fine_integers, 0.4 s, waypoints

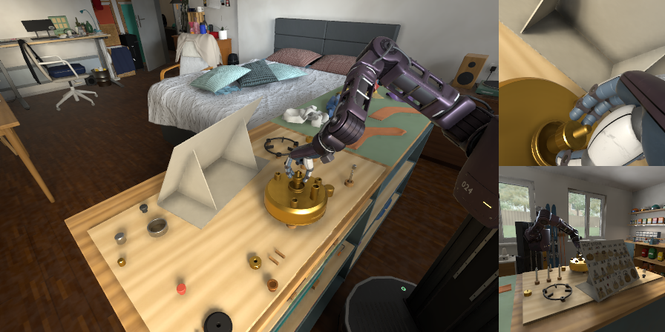R 528 -132 139, 0 0 -100, 80 -60 0, 30, tips 13 17 105, 21 60 106, 5 60 105, -8 35 47, -18 35 43. Base. Camera 675 428 573, -1 -82 -58, -100 2 -1
52822,-13210,13942,28109,14000,57,3031,1317,1749,10483,2114,6047,10563,525,6034,10505,-805,3500,4723,-1815,3467,4288,0,0,0

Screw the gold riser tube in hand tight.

52727,-13105,13987,24163,20095,35,3136,1217,1749,10483,2013,6136,10562,526,6137,10507,-804,3412,5282,-1821,3269,4626,10,21,4
